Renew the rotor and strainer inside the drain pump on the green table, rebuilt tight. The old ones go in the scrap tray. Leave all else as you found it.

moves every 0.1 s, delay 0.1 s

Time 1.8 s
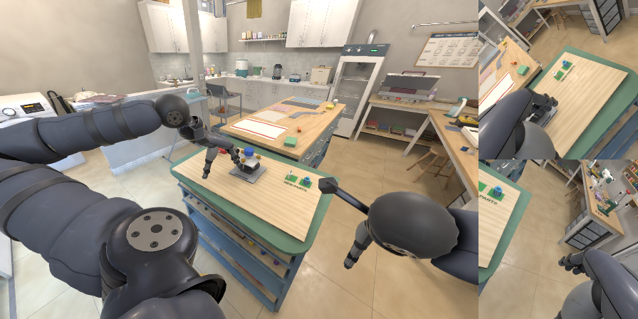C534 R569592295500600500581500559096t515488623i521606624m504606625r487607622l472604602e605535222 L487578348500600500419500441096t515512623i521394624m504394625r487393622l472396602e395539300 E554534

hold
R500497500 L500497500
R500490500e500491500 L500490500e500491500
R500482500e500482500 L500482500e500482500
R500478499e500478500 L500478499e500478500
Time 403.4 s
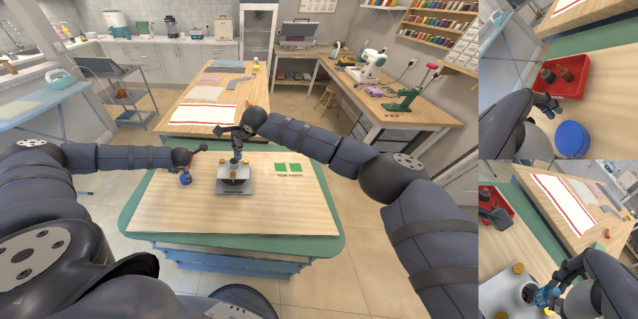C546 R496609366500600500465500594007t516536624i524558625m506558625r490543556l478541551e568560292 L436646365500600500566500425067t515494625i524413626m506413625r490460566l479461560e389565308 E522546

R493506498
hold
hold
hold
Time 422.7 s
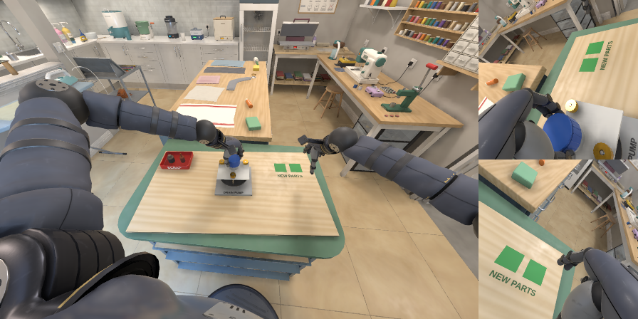C546 R574622363500600500513500599096t515488623i524605624m506606625r490540566l478539560e611565269 L494623365500600500428500430047t515484625i524422626m506422626r490458557l478458551e408540323 E522546

L498500500499523500500t501475494i498515497m500515496e498501499
L498500501499523500500t500477495e495515500
L498500501500523500500t500479496i499514498m500514497
L498500500500523500500t500480496i499512498m500513497
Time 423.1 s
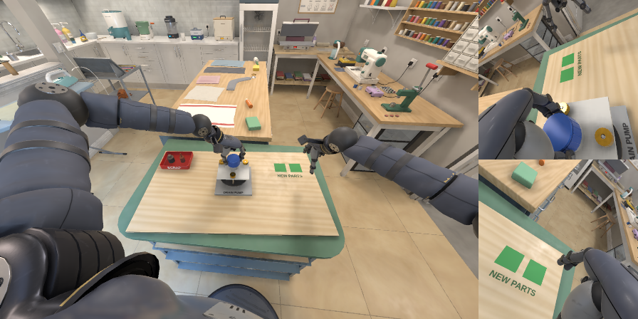C546 R574622363500600500513500599096t515488623i524605624m506606625r490540566l478539560e611565269 L494623365500600501407500464047t515484624i524422625m507422626r490457556l478458551e407543323 E522546

L498500500499524500500t500482497i499511498m500512497
L498500501499530500500t500484497
L498500501499537500500m500511497
L498500500499542500500m499512497
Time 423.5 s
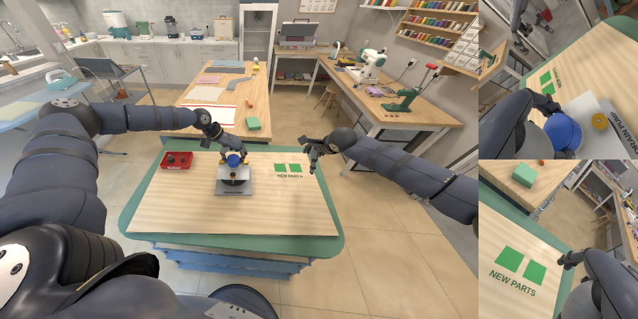C546 R574622363500600500513500599096t515488623i524605624m506606625r490540566l478539560e611565269 L494623365500600501400500509047t515484624i525422625m507422626r490457556l478458551e409552325 E522546

L499500500499548500500t500481496i498513498m499513496e534512517
L499500501499554501500t500478496i498514498m499515496
L499500501499556501500t501476495i498515498m500515496
L499500500499555501500t501475494i498516497m500516495e555506515
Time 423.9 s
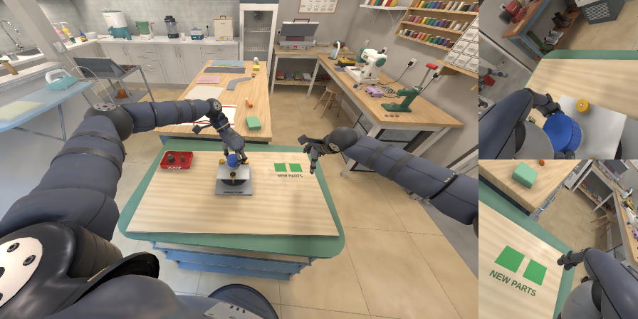C546 R574621363500600500513500599096t515488623i524605624m506606625r490540566l478539560e611565269 L494623365500600501436499576047t515484624i524422625m506422626r490457556l478458551e427557333 E522546

L499500500499555501500
L500500500499556501500i499515497m500515496e555499507
R500499499 L500500500500556501500
L499500500500554501500t496474494
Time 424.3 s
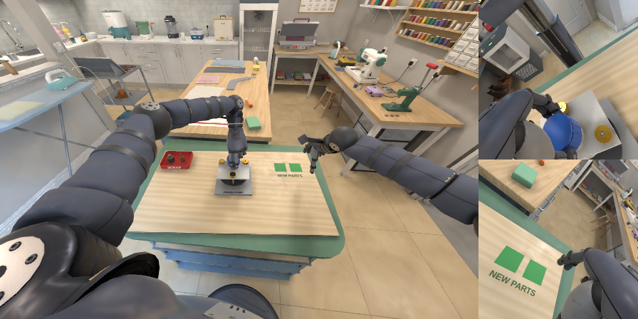C546 R574622363500600500513500599096t515488623i524605624m506606625r490540566l478539560e611565269 L494623365501600500503500600046t522484624i523422625m504424625r490457556l478458551e444557335 E522546

L496500500500546501500t490475494i500517497m502511497e522494500
R496499501 L493500502500536501500t486476495i501515498m503507498e511490499
R495499502 L491500503500521501500t479478495m503505498e505493500
L489500505t493481496i503515498m502506498e499497500
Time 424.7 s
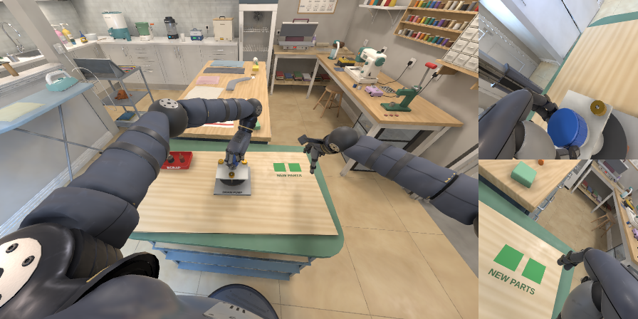C546 R573621364500600500513500599096t515488623i524605624m506606625r490540566l478539560e610565270 L495623365501600499558500581041t520481624i520420625m504429625r490457556l478458551e454555336 E522546

L489500507501503501500t500487497i503513498m501504498e497499501
R497501502500500500500 Lt505495499i503510499m501501499
Lt504498500i503509499m501499499
Lt504501501i503507500m502498500
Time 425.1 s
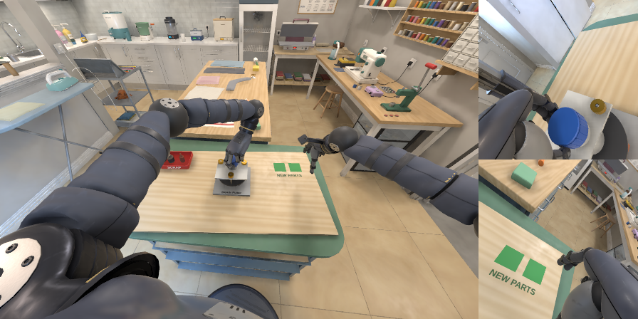C545 R573621364499600500513500599096t515488623i524605624m506606625r490540566l478539560e610565270 L495623364500600499561501579038t512477623i520419625m505429624r490457556l478458551e455555336 E522546

Lt504503501r499501501l500501501
Lm501498501r500501502l501501502
Lt504497500i501509499m502501500
R499501502 L496501506t505490499m501506499l501500500
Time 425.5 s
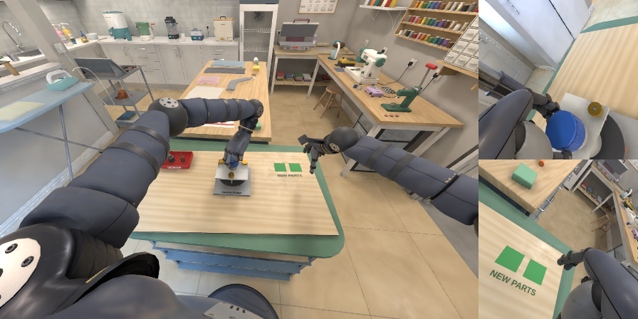C546 R574621363500600500513500599096t515488623i524605624m506606625r490540566l478539560e611565269 L494623365500600499561501579046t511483624i523420626m505424626r490458557l478459553e455554336 E522546

Lt505482497i500511499m501510497
L498501504t505477495i500514498m501513496r499499499
R500500501 Lm501514496r499499498l500499499
hold
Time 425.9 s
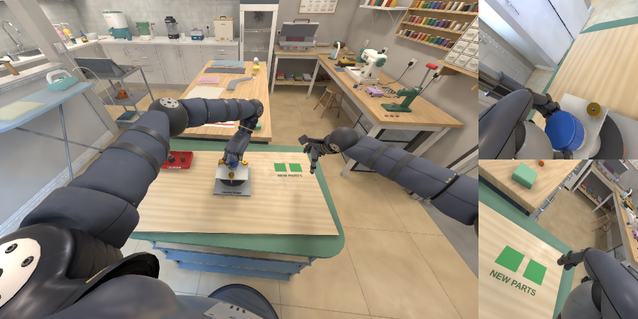C546 R574621363500600500513500599096t515488623i524605624m506606625r490540566l478539560e611565269 L494623365499600499562501579045t513482624i524420626m505423625r490457558l479459552e455554336 E522546

Lt504479495i499514498m501513496
Lt503484497i499511499m500510497
R499501502 L498501504501501499500t501494499i500504500m500504499
L498501504501502499500t500501500i500499500m500499500
L498501504501502500500t500502500i500498500m500498500
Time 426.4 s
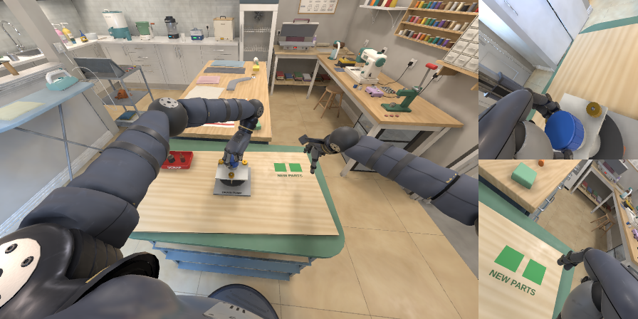C546 R574621363500600500513500599096t515488623i524605624m506606625r490540566l478539560e611565269 L494623365500600500563500578047t513483624i523418626m505422625r490457556l478458551e455554336 E522546

L498500504500502500500t500503500i500497500m501497500
R499500501 L499491503t500504500i500497500m501497500
L499481501t501512500i500490499m501490499r500501502l500502503
L498477500501495499500t502519501i500483500m501481499r500502506l500501503
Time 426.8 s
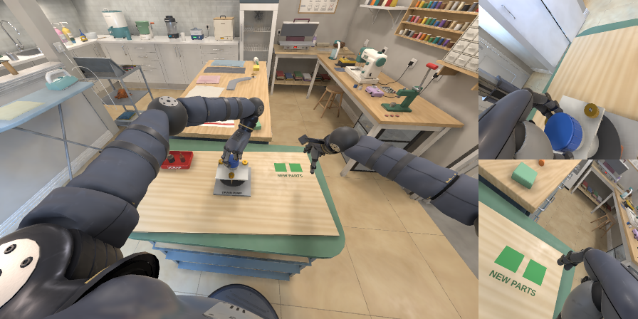C546 R574621363500600500513500599096t515488623i524605624m506606625r490540566l478539560e611565269 L494619365500600500565501576059t513488624i523413626m505415626r490457557l478459552e455552335 E522546

L496480499500489499500t502524499i500481499m501473498r500501505l501502505
L490484498500477500500m501483499l500500503
L484488497500464500500t501509498m500494500r500500502l500500503e469495499
L479491497500455500500r500500502l500500502e458495497
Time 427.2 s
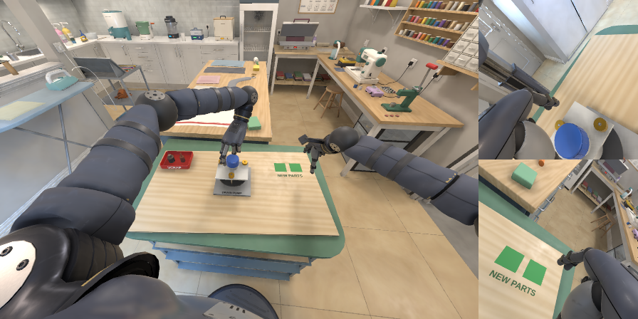C546 R574622363500600500513500599096t515488623i524605624m506606625r490540566l478539560e611565269 L490612365500600500535500594096t515511623i523396625m506392624r490459562l478460557e446550336 E522546

L477492497500451500500r500500502e450499494
L476493496500450499500m500501500r500500502e443498489
L476493496500449499500l501500501e440497484
L477494496499449499500e440497478
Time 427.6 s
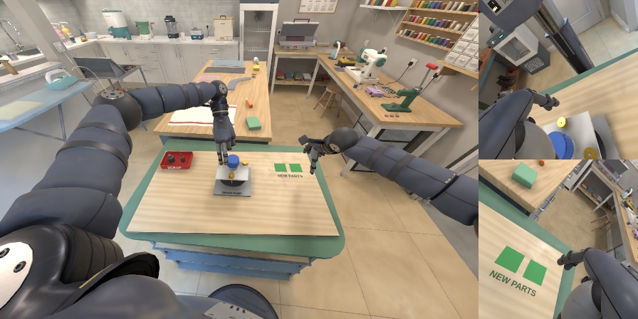C546 R574622363500600500513500599096t515488623i524605624m506606625r490540566l478539560e611565269 L480609363500600501461499592096t515512623i523396625m506394625r490459564l478460558e423548331 E522546

L477495496499449499500r500501501
L477495496500450500500l500501501
L477495497500450500500r500501501
L477496496500449500500e451500459
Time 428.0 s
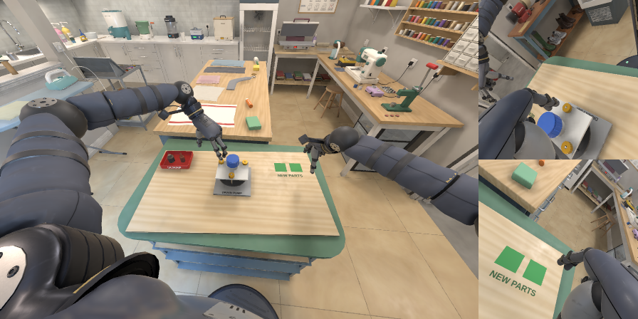C546 R574621363500600500513500599096t515488623i524605624m506606625r490540566l478539560e611565269 L470606362499600500408499539096t515512623i523396625m506394625r490460566l478461560e398548317 E522546

L477496496500449500500e456502457
L479496496500451499500e464506459
L480497497500453499500e471509462
L480497497500454500500e477509466
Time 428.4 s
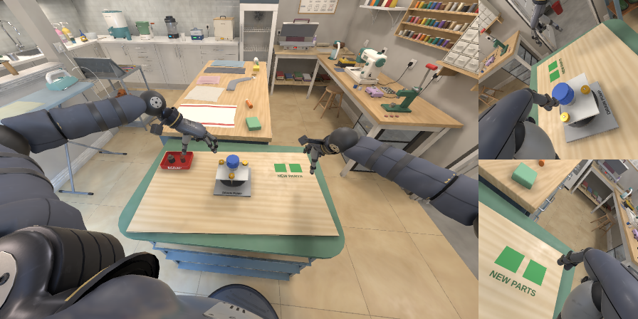C546 R574622363500600500513500599096t515488623i524605624m506606625r490540566l478539560e611566269 L460606361500600500406500466096t515512623i523396625m506394625r490460566l478461560e381551299 E522546

R500500500 L480497497500455500500
L482497498500458500500
L484498498500464500500
L489499499500475500500
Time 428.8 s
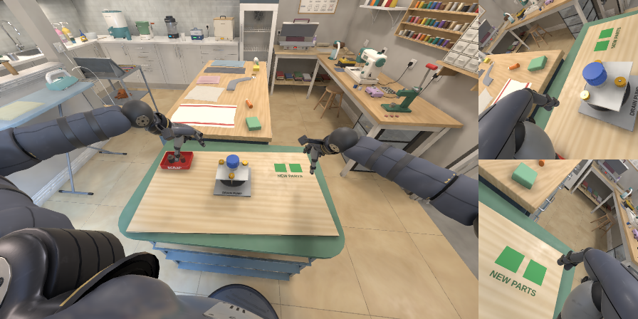C546 R574622363500600500513500599096t515488623i524605624m506606625r490540566l478539560e611566269 L452604360500600500443500418096t515512623i523396625m506394625r490460566l478461560e375554289 E522546

L495500500500488500500
hold
hold
hold
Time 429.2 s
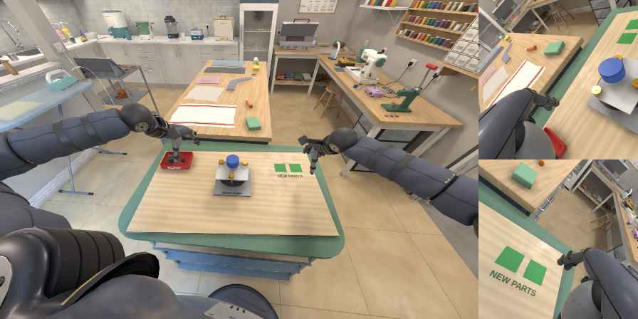C546 R574622363500600500513500599096t515488623i524605624m506606625r490540566l478539560e611566269 L450604359500600500452500412096t515512623i523396625m506394625r490460566l478461560e375555288 E522546

hold
hold
hold
hold
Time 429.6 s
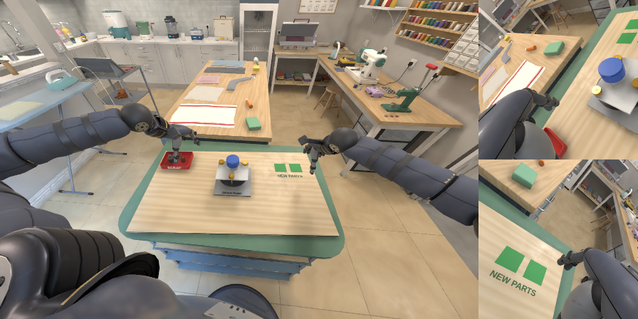C546 R574622363500600500513500599096t515488623i524605624m506606625r490540566l478539560e611566269 L451604359500600500452500412096t515512623i523396625m506394625r490460566l478461560e375555289 E522546

hold
hold
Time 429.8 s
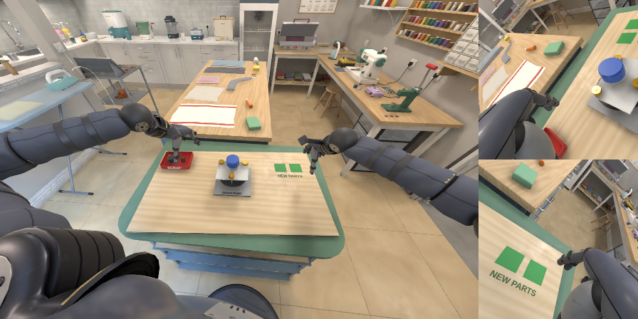C546 R574622363500600500513500599096t515488623i524605624m506606625r490540566l478539560e611566269 L451604359500600500452500412096t515512623i523396625m506394625r490460566l478461560e375555289 E522546

hold
hold
hold
hold
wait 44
done
